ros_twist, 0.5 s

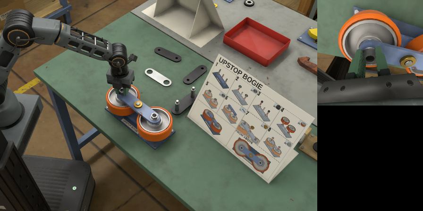R 184 -469 122, 1 -1 -100, -18 -98 1, 24. Base. Camera -773 -741 1229, 63 8 -78, 13 -99 0

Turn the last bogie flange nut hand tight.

twist: {linear: {x: 0.000, y: 0.002, z: -0.001}, angular: {x: 0.00, y: 0.00, z: -1.61}}
gripper: {position: 0.020}
cmd_vel: {linear: {x: 0.000, y: 0.000}, angular: {z: 0.000}}
